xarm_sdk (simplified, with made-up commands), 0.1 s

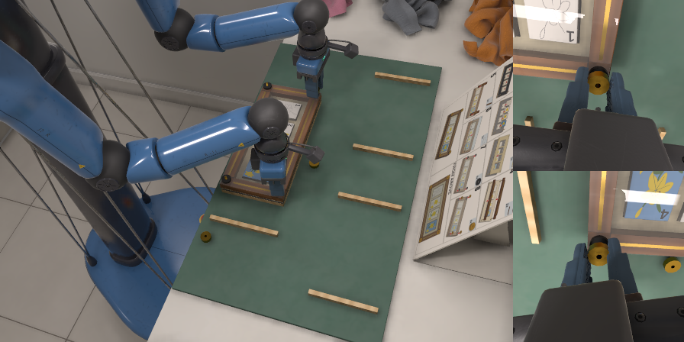R 446 -22 77, 0 -1 -100, -25 97 0, 21. L 446 273 73, 1 0 -100, 7 100 0, 23. Base. Camera 724 -620 1074, -27 51 -82, 94 32 -11
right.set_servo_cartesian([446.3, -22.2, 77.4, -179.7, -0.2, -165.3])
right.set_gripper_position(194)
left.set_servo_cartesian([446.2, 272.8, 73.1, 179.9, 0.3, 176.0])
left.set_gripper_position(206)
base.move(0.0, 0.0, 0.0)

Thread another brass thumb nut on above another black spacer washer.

right.set_servo_cartesian([446.4, -22.2, 73.7, -179.7, -0.2, -165.3])
right.set_gripper_position(0)
left.set_servo_cartesian([446.4, 272.8, 71.8, 179.9, 0.2, 176.0])
left.set_gripper_position(3)
base.move(-0.1, -0.1, 0.0)
